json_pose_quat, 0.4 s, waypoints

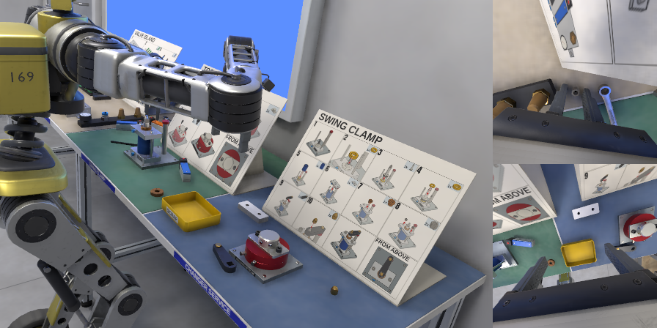R 341 -261 197, 0 0 -100, 0 -100 0, 108. L 474 431 13, -1 0 -100, 89 -45 0, 29. Base. Camera -252 -1067 567, 58 71 -40, 80 -58 12
{"right": {"position": [0.341, -0.261, 0.197], "rotation": [0.000, -1.000, 0.001, -0.002], "gripper": 0.108}, "left": {"position": [0.474, 0.431, 0.013], "rotation": [0.002, -0.852, -0.524, 0.002], "gripper": 0.029}, "base": [0.000, 0.000, 0.000]}

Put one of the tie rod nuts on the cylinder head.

{"right": {"position": [0.340, -0.261, 0.197]}, "left": {"position": [0.474, 0.432, 0.014], "gripper": 0.000}}
